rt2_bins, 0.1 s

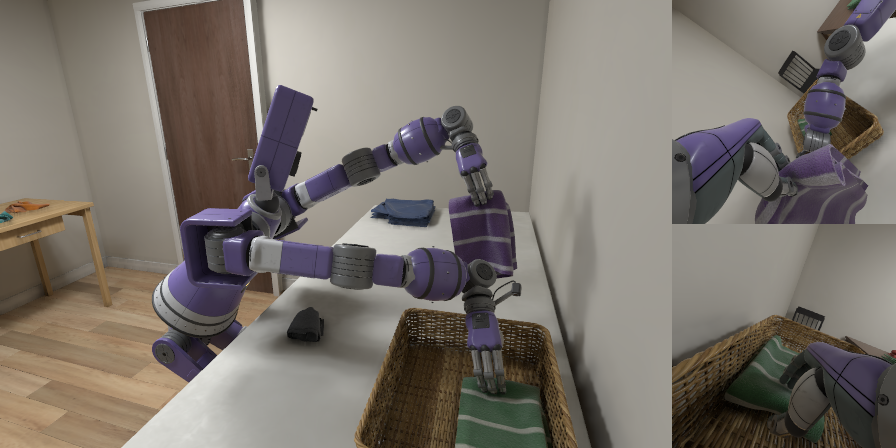R 703 -286 826, 21 -27 -94, -19 -95 24, 47, tips 15 16 124, 21 77 125, 4 78 125, -12 78 121. L 679 1 1132, 34 -9 -94, 3 100 -8, 8, tips 15 -28 126, 22 -51 126, 5 -51 127, -12 -49 120. Base. Camera 549 -1030 1393, -21 93 -30, 98 21 -5

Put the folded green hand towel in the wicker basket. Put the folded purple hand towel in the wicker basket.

0 128 130 132 132 126 128 129 128 128 128 128 128 128 128 128 128 128 128 128 128 128 128 128 128 128 255 128 128 128 128 128 128 128 128 128 128 128 128 128 128 128
